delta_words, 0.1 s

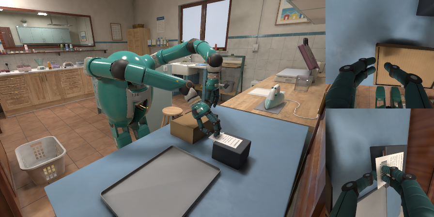R 214 364 626, 46 77 -44, 56 -64 -53, 8, tips 0 -13 146, 12 12 147, -12 12 147. L 258 312 842, 0 100 0, -69 0 -72, 18, tips 0 18 145, 12 -17 147, -12 -16 146. Base. Camera 447, -1 36 93, 100 2 0

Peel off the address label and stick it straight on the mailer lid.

R right 1 near 2 tipnear 1 tipright 1 close 8t500504498i500496498m500495499 L right 0 open 1t500500499i500500500m500500500 B500500500
